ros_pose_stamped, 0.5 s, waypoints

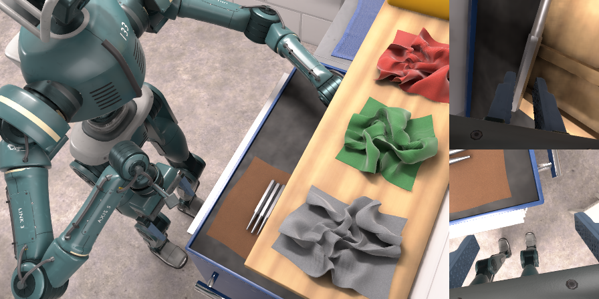R 365 -195 520, 26 -2 -96, 0 -100 2, 110. L 695 213 428, 60 1 -80, -80 0 -60, 21. Base. Camera 736 -403 1417, -34 39 -86, 86 49 -12
right_pose: {position: {x: 0.3650, y: -0.1948, z: 0.5197}, orientation: {x: 0.991, y: -0.001, z: 0.133, w: 0.008}}
right_gripper: {position: 0.1100}
left_pose: {position: {x: 0.6949, y: 0.2133, z: 0.4279}, orientation: {x: -0.671, y: 0.670, z: -0.221, w: 0.228}}
left_gripper: {position: 0.0212}
base: {forward: 0.0000, left: 0.0000, turn_left: 0.000}

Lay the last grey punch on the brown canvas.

left_pose: {position: {x: 0.6991, y: 0.2129, z: 0.4224}, orientation: {x: -0.671, y: 0.670, z: -0.221, w: 0.228}}
base: {forward: -0.0001, left: 0.0000, turn_left: 0.000}
